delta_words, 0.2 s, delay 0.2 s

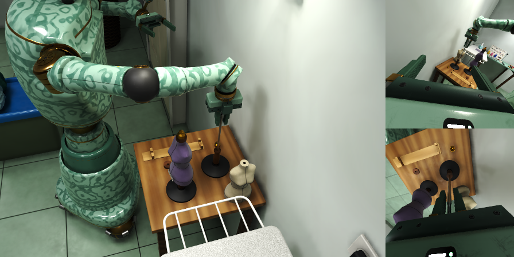R 120 828 799, 0 100 0, 97 0 23, 19. L -110 780 1289, 70 7 -71, -70 -16 -70, 110. Base. Camera 1093, 2 74 68, 100 -3 0

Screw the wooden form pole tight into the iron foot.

R left 1 down 1 away 1 ccw 55 L right 0 tipaway 0 B500500500
